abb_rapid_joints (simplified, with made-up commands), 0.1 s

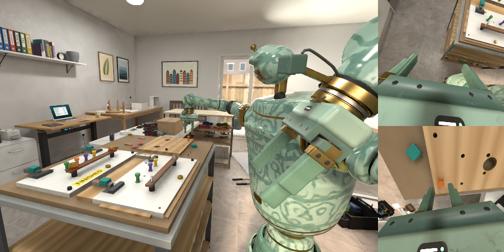R joints 98 101 -76 101 135 -122 -30, 358 -578 100, 0 0 -100, 96 -29 0, 35. L joints 149 100 -88 134 146 -115 55, 369 372 254, 54 -22 -81, -38 -92 -1, 110. Torso joints 226. Base. Camera 520 610 376, -13 -97 -20, -99 13 2
T_ROB_R: MoveAbsJ [97.6,100.6,-75.6,101.4,134.8,-122.2,-29.9], v10, fine, tool0;
T_ROB_R: g_MoveTo 35.0;
T_ROB_L: MoveAbsJ [149.0,100.1,-88.5,134.1,146.2,-114.8,55.4], v10, fine, tool0;
T_ROB_L: g_MoveTo 110.0;
Set_torso [226.3];
Set_base [0.0,0.0,0.0];

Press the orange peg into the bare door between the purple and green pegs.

T_ROB_R: MoveAbsJ [97.6,100.7,-75.8,101.6,134.6,-121.7,-30.1], v10, fine, tool0;
Set_base [0.1,0.1,0.0];
